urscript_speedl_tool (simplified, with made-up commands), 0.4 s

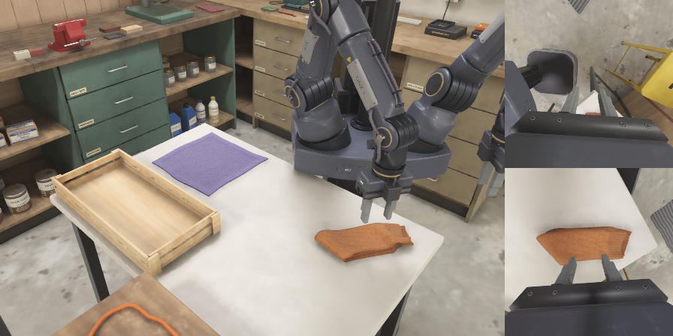R 294 635 730, 0 100 0, 97 0 23, 48. L 563 585 782, 0 100 1, -3 1 -100, 35. Base. Camera 1528, 0 57 82, 100 0 0

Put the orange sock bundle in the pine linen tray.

right: speedl(in_tool([0.000, 0.000, 0.001, -0.01, 0.01, 0.00]), a=5)
right: rq_move(137)
left: speedl(in_tool([0.000, 0.000, 0.000, 0.00, 0.00, 0.00]), a=5)
left: rq_move(173)
set_base([0.000, 0.000, 0.000])
